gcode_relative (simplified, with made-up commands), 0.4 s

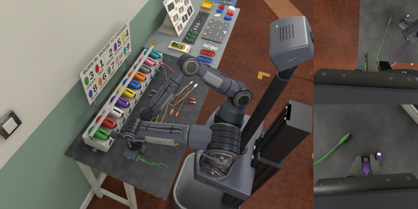R 478 152 16, 16 18 -97, 74 -67 -1, 21. L 395 339 247, 0 0 -100, 0 -100 0, 3. Base. Camera 156 714 1187, 23 -57 -79, -92 -40 2

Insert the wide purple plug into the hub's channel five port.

T1 G91 G1 X-15.7 Y-17.7 Z-0.7
T2 G91 G1 X0.0 Y0.0 Z0.0 A0.0 B0.0 C0.0 S0.0
